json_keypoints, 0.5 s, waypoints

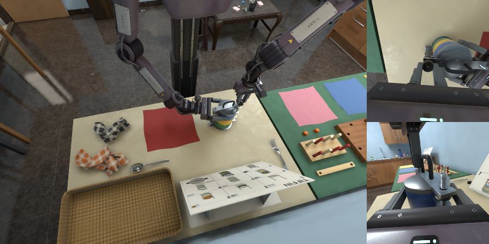R 331 104 120, 33 94 0, 94 -33 0, 96. L 329 177 176, 0 1 -100, -2 -100 -1, 23. Base. Camera 762 -223 844, -49 13 -86, 24 97 1
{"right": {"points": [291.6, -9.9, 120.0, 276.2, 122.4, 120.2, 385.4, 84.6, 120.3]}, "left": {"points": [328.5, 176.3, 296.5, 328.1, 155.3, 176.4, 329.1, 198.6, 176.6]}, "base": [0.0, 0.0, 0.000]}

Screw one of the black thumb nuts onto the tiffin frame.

{"right": {"points": [291.6, -9.6, 120.1, 278.4, 121.8, 120.4, 383.0, 85.7, 120.6]}, "left": {"points": [328.2, 176.5, 290.7, 327.8, 166.8, 170.7, 328.3, 186.8, 170.8]}}
